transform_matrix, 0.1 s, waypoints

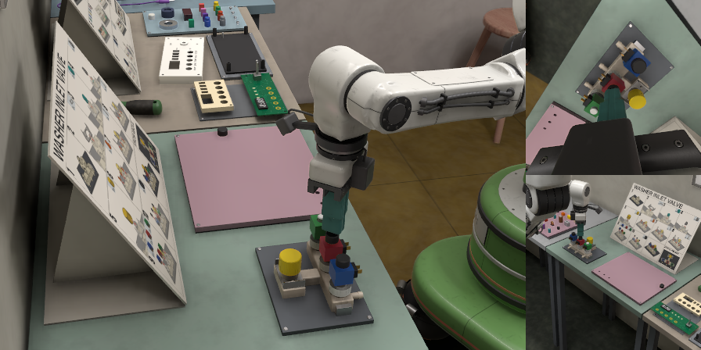R 847 139 103, 0 0 -100, 90 44 0, 0. Base. Camera 1449 757 744, -51 -66 -55, -80 60 2
matrix: -0.437 0.899 0.000 0.847 0.899 0.437 0.002 0.139 0.002 0.001 -1.000 0.103; gripper: 0.000
base: 0.000 0.000 0.000

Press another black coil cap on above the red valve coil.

matrix: -0.440 0.898 -0.002 0.848 0.898 0.440 0.000 0.139 0.001 -0.001 -1.000 0.097
